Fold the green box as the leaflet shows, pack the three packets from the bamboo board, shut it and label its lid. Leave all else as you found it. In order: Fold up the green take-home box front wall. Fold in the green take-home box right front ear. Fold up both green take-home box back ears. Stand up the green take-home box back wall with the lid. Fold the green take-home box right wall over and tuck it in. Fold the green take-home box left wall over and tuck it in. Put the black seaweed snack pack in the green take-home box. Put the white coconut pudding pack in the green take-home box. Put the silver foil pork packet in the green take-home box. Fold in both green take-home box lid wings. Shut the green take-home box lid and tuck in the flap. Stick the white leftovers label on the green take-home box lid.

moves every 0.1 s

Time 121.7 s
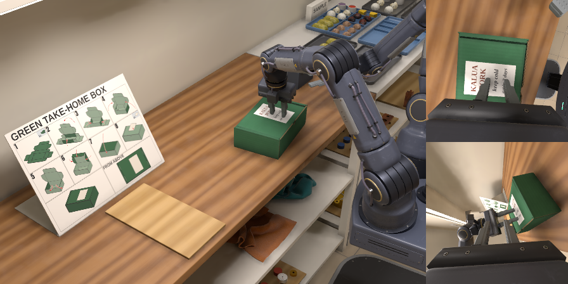C534 R576729671405513472516598492030e671658664 L551752654512597523588500452030e573666574

L501506499
hold
L501504499
L500491498
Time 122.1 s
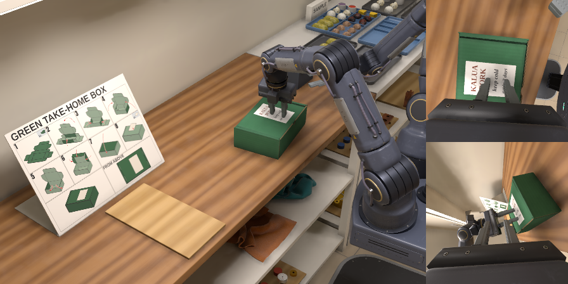C534 R576730671405512472515598492030e670658665 L551752654512597523588501452030e573666574

L499475498500500499518
L494455497
L488447494500500500540
L482447493
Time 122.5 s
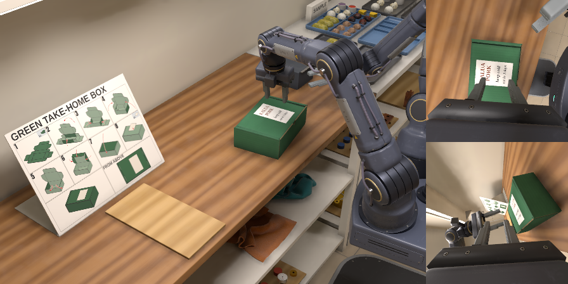C534 R576729671405512472515598492030e671658664 L547734652512597523588500452057e574664570

L481456492500500500530
L484466493
L489475495
L495488498
